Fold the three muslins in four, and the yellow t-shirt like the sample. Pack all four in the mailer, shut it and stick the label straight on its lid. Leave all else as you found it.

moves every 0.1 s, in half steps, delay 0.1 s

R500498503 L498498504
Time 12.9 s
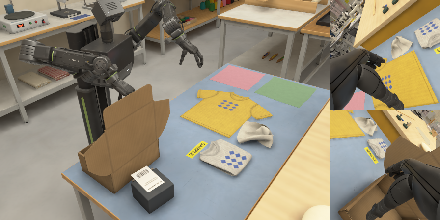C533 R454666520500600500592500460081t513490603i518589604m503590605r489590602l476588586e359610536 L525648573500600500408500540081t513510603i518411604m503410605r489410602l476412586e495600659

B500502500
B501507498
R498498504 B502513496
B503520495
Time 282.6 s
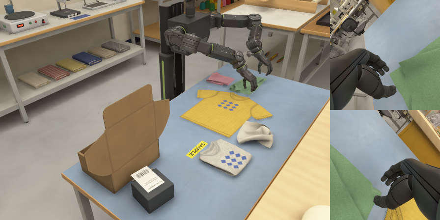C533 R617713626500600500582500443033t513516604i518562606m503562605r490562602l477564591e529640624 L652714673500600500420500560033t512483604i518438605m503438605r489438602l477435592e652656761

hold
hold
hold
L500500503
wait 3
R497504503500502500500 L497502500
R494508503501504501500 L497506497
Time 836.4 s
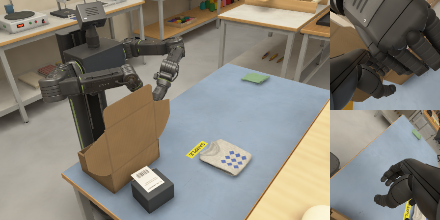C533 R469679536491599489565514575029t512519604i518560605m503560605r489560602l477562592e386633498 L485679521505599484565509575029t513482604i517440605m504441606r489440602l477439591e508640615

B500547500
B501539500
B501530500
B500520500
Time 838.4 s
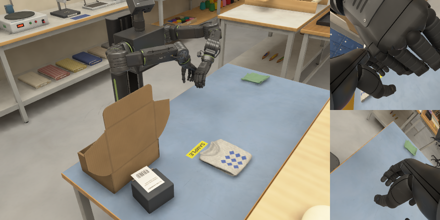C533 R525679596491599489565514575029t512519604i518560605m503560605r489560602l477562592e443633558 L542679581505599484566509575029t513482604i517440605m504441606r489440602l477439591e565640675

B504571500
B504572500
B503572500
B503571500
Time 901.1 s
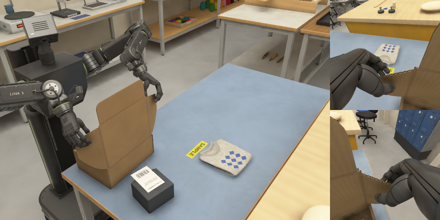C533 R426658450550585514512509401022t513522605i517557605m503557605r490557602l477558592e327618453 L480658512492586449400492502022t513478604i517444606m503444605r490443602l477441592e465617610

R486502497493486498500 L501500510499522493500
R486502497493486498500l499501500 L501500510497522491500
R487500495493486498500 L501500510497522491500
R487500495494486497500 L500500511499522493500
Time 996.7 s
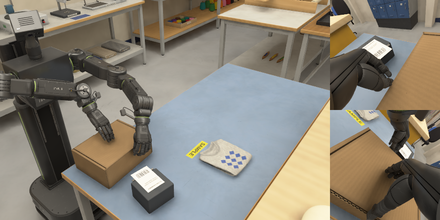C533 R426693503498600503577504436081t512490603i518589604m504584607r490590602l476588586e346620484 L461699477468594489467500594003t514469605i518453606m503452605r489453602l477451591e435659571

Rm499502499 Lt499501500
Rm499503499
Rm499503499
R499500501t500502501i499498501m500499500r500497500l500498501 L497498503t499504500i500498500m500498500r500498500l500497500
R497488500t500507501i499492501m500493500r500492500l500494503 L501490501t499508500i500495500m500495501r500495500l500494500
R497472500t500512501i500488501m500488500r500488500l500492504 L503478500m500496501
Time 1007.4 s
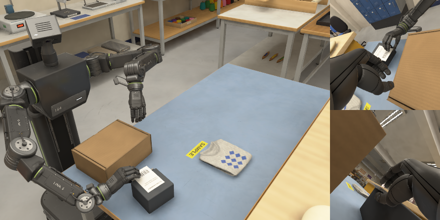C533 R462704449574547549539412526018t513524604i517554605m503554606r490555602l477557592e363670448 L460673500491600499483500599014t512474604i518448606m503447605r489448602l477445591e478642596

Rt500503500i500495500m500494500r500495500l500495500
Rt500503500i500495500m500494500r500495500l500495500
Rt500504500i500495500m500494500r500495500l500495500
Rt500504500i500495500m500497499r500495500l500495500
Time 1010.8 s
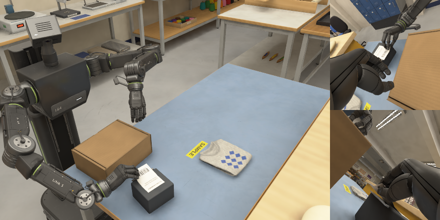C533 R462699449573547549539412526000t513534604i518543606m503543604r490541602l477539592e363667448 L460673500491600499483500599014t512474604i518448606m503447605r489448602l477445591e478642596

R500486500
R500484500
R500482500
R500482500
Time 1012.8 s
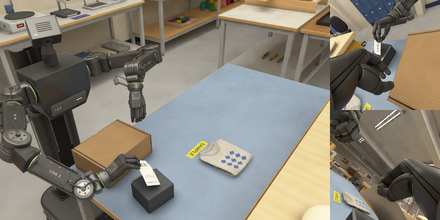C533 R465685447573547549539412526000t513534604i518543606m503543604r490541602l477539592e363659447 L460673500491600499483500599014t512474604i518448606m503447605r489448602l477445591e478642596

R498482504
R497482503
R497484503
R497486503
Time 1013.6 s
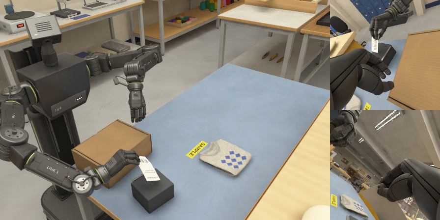C533 R465680447573547549539412526000t513534604i518543606m503543604r490541602l477539592e361656446 L460673500491600499483500599014t512474604i518448606m503447605r489448602l477445591e478642596

hold
R493492507499498499500
R485486514499496496500e497486497
R478480523499492496500e486482494
R471478530499490496500r500498499
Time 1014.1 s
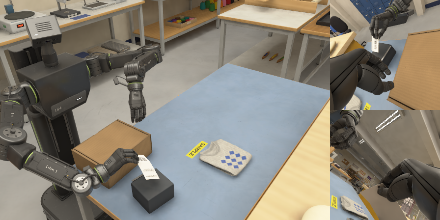C533 R463679448573546550538411527000t513534604i518543606m503543604r490541602l477539592e360655445 L460673500491600499483500599014t512474604i518448606m503447605r489448602l477445591e478642596

R465480538497490494500
R460482543497490494500
R456486547497490494500
R457490548499490496500
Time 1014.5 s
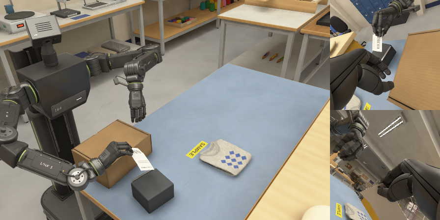C533 R458676454572545553534411530000t513534604i518543606m503543604r490541602l477539592e354652444 L460673500491600499483500599014t512474604i518448606m503447605r489448602l477445591e478642596

R457492551499490496500
R459496552499490496500
R461498553497490494500
R461498553499490496500e475496496
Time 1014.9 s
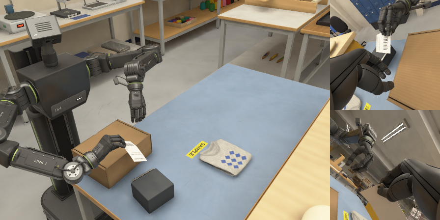C533 R451674463570544556530410532000t513534604i518543606m503543604r490541602l477539592e346651442 L460673500491600499483500599014t512474604i518448606m503447605r489448602l477445591e478642596

R461498553499492496500e476492498
R463498554497492497500e476492498
R463500554497492497500
R463498554497492497500
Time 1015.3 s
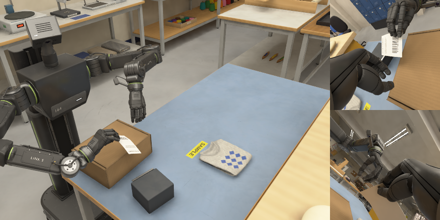C533 R443674473569542559525410535000t513534604i518543606m503543604r490541602l477539592e341651441 L460673500491600499483500599014t512474604i518448606m503447605r489448602l477445591e478642596

R463500554499492496500
R463498554499492496500
R463498554499492496500
R463498554499492496500
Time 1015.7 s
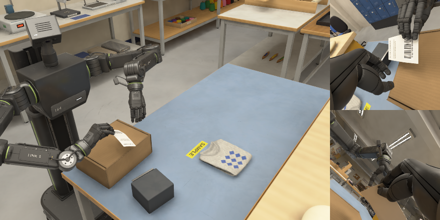C533 R436674483567541562522410537000t513534604i518543606m503543604r490541602l477539592e336651441 L460673500491600499483500599014t512474604i518448606m503447605r489448602l477445591e478642596

R461500553499490496500
R460504548499490496500
R465514541e490504501
R471524533
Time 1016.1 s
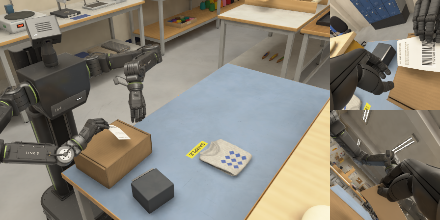C533 R430675492565540565517410539000t513534604i518543606m503543604r490541602l477539592e332652441 L460673500491600499483500599014t512474604i518448606m503447605r489448602l477445591e478642596

R479528522
R487526512
R493518507
hold
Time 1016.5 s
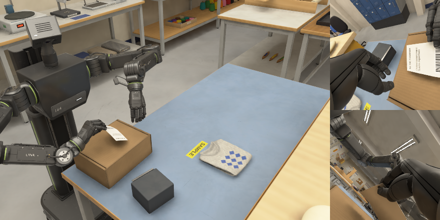C533 R426680496564540565517409539000t513534604i518543606m503543604r490541602l477539592e330654441 L460673500491600499483500599014t512474604i518448606m503447605r489448602l477445591e478642596

hold
hold
hold
R499500499499498499500
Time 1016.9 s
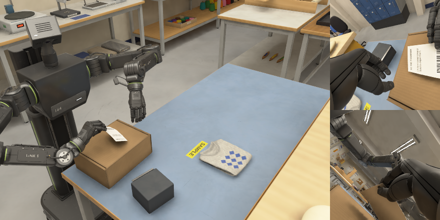C533 R426680496564540565517410539000t513534604i518543606m503543604r490541602l477539592e330655441 L460673500491600499483500599014t512474604i518448606m503447605r489448602l477445591e478642596

R496502496499496499500
R495502494
R494504497499498499500i499492497m501499500
R494506500
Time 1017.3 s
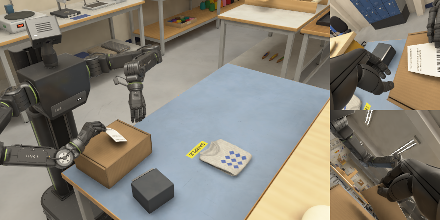C533 R426681495563540566516410540000t513534604i518543606m503543604r490541602l477539592e331655441 L460673500491600499483500599014t512474604i518448606m503447605r489448602l477445591e478642596

R493510501499500499500
R493510501499500499500
R494510500497500497500
R494508500
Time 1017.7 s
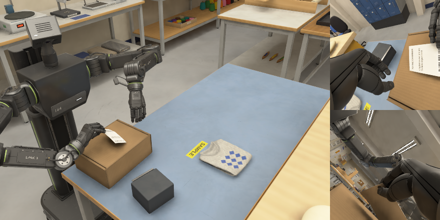C533 R425683495564540566515410541000t513534604i518543606m504543605r490541602l477539592e330655441 L460673500491600499483500599014t512474604i518448606m503447605r489448602l477445591e478642596

R494508500
R493510501499500499500
R494510503497500497500
R496510501
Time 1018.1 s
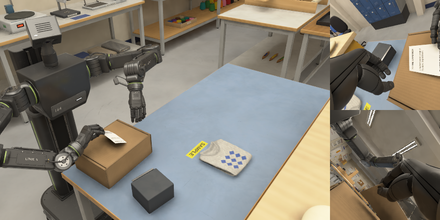C533 R424685494564540565514410542000t513534604i518543606m504543605r490541602l477539592e330656441 L460673500491600499483500599014t512474604i518448606m503447605r489448602l477445591e478642596

R496510501497500497500
R494510500
R494508500
R496508501499500499500
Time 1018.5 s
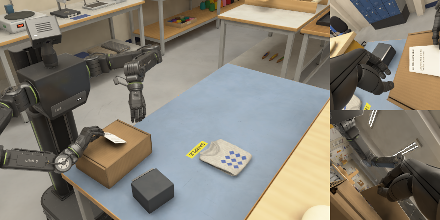C533 R423686494565540565512410543000t513534604i518543606m504543605r490541602l477539592e329657441 L460673500491600499483500599014t512474604i518448606m503447605r489448602l477445591e478642596

R496506501
R499504501499500499500
R499502501
hold
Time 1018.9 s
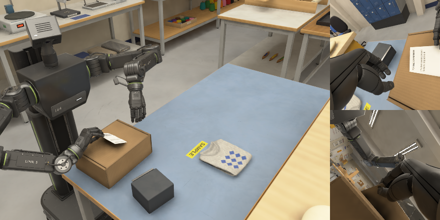C533 R423688494565540565511411543000t513534604i518543606m504543605r490541602l477539592e329658441 L460673500491600499483500599014t512474604i518448606m503447605r489448602l477445591e478642596

hold
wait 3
R498498504499502499500
R498498507499504499500
R497500506500504500500
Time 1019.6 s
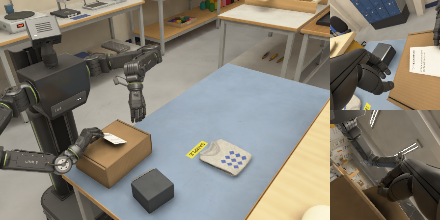C533 R423688494566540564511411544000t513534604i518543606m504543605r490541602l477539592e329658441 L460673500491600499483500599014t512474604i518448606m503447605r489448602l477445591e478642596

R497504503
R497506500
R497506500
R497506500
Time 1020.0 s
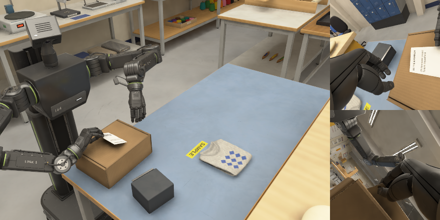C533 R422688494567540563512411543000t513534604i518543606m504543605r490541602l477539592e328659441 L460673500491600499483500599014t512474604i518448606m503447605r489448602l477445591e478642596

R497506500
R497504500
R497504500
hold
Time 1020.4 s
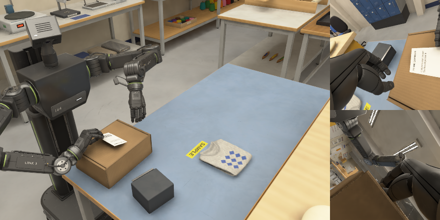C533 R422690494567540563512411543000t513534604i518543606m504543605r490541602l477539592e328659441 L460673500491600499483500599014t512474604i518448606m503447605r489448602l477445591e478642596

hold
hold
L494502500t500502500i500497500m500498500r500497500l500498500
L489504497t500508500i500492500m500492500r500491500l500492500
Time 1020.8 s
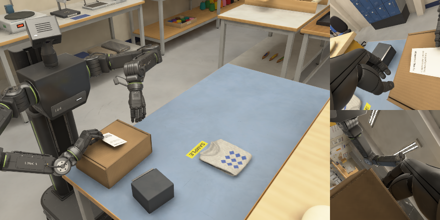C533 R422690494567540563512411543000t513534604i518543606m504543605r490541602l477539592e328659441 L460673500491600499483500599014t512474604i518448606m503447605r489448602l477445591e478642596

L480508494t500513500i500487500m500487500r500490500l500487500
Rt502507498 L473510492501500499500t500513500i500488500m500488500r500488500
L468512489
L466514488500498497500l500497500
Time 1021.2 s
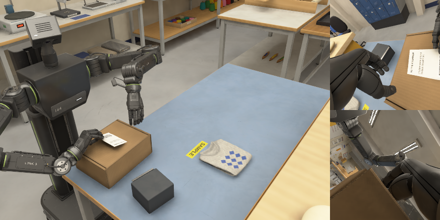C533 R422690494567540563512411543000t513534604i518543606m504543605r490541602l477539592e328659441 L457674499491600499483500599037t512485605i518436606m503436605r489437602l477433591e478642594

R499498501500502500500 L466514488500498497500
L465514489500498497500
L465516489
R498500504 L466518488502500496500
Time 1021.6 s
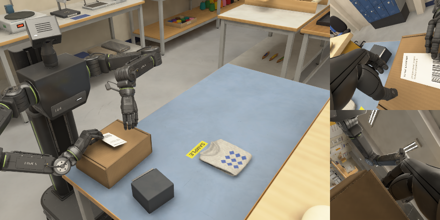C533 R422690494567540563513411543000t514533604i518543606m504543605r490541602l477539592e328659441 L451677496493600500482499598044t512489605i518433606m503433605r489432602l477430591e478642590

L468520489
L468520489503498497500
R499498501500502500500 L472524491503498497500e495498472
L475528494
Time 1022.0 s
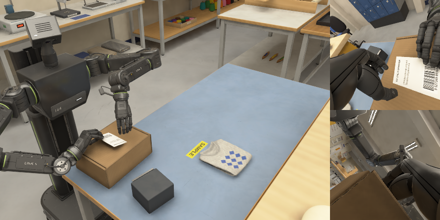C533 R422690494567540563513411543000t514533604i518543606m504543605r490541602l477539592e328659441 L446681494495600501482498598044t512489605i518433606m503433605r489432602l477430591e477643584

L479532495
L482534498499500499500
L487534498
L490530498
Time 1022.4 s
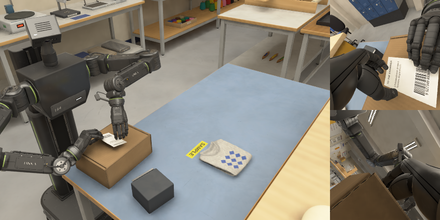C533 R422690494568540562513411543000t514533604i518543606m504543605r490541602l477539592e328659441 L442686492496600502481498598044t512489605i518433606m503433605r489432602l477430591e477644581

L492526500500500500500
L496520501
hold
hold
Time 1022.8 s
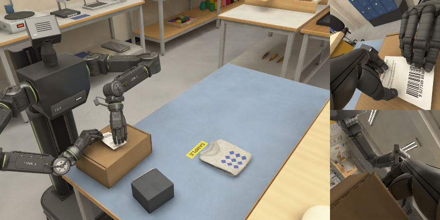C533 R422690494568540562513411543000t514533604i518543606m504543605r490541602l477539592e328659441 L440691492496600501481498598044t512489605i518433606m503433605r489432602l477430591e477646580

hold
hold
L499500501
Lt501500500
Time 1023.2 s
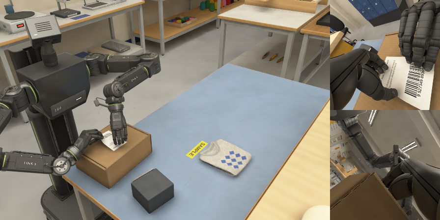C533 R422690494568540562513411543000t514533604i518543606m504542605r490540602l477539592e328659441 L440692492496600501481498598044t512489605i518433606m503433605r489432602l477430591e477647580

L497502503
hold
Rt500508497 L500504503
L500504503
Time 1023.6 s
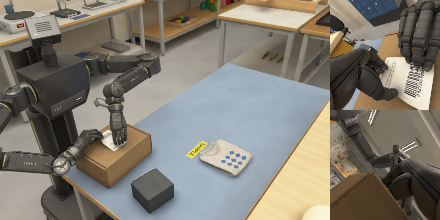C533 R422690494568540562513411543000t514533604i518543606m504542605r490540602l477539592e328659441 L440692492496600501481498598044t512489604i518433606m503433605r489432602l477430591e477647579

L500504503
L500504503t500499500
L500506503
hold
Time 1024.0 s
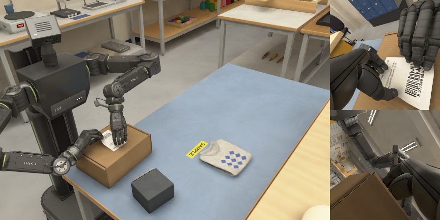C533 R422690494568540562513411543000t514533604i518543606m504542605r490540601l477539592e328659441 L440693492496600501481498598044t513489604i518433606m503433605r489432602l477430591e477647580

L500506503
L500498503i499500499
hold
hold
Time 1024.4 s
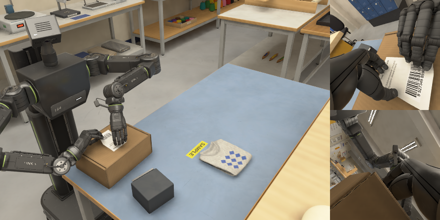C533 R422690494568540562513411543000t514533604i518543606m504542605r490540601l477539592e328659441 L440693492496600501481498598044t512489604i518432605m503433605r489432602l477430591e477647580

Lt501499500
Li500500501
hold
Rt500504499i500496499
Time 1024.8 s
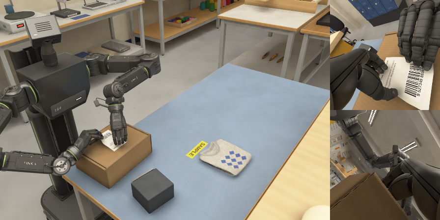C533 R422690494568540562513411543000t514533604i518543606m504542605r490540601l477539592e328659441 L440692492496600502481498598044t513489604i517432605m503433605r489432602l477430591e477647580

Rt500501500i500499500
Rt500499500i500501500m500501500r500501500l500501500
Rt500498500i500503500m500502500r500502500l500502500 Li501500500
Ri500503499m500503500r500503500l500503500
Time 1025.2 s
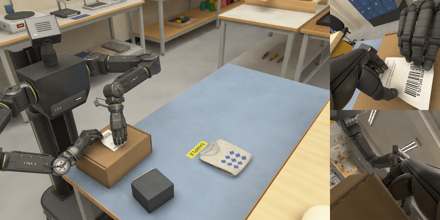C533 R422690494568540562513411543000t514532604i518543606m504542604r490540601l477540592e328659441 L440692492496600502481498598044t513489604i517432605m503433605r489432602l477430591e477647580

Rt500498500i500506501m500504500r500504500l500503500 L499500501
Rt499493500i500509500m500508501r500510501l500510500
Rt499492500i500507500l499510500 Lt499500500
Rt499492500i500504499m500505501r500507501l500506500
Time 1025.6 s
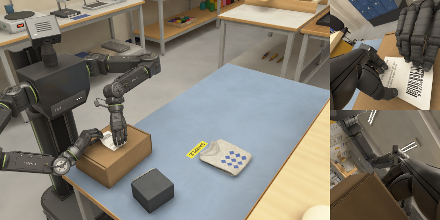C533 R422690494568540562513411543007t514528604i518549606m504547605r490545601l477545592e328659441 L440693492496600502481498598043t513488604i518432605m503433605r489432602l477430591e477647579

Rt499495500r500504500l500506500
Rt499497500
hold
Rt499500500
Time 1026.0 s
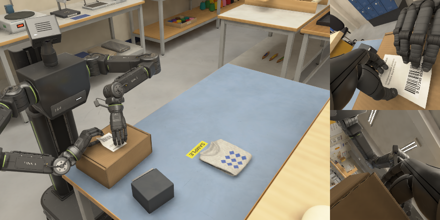C533 R422690494568540562513411543019t512521604i518552605m504552606r490553602l477554592e328659441 L440693492496600502481498598043t512489604i518432605m503433605r489432602l477430591e477647579

R499498501
R499496501
Rt500501500
Rt501502500
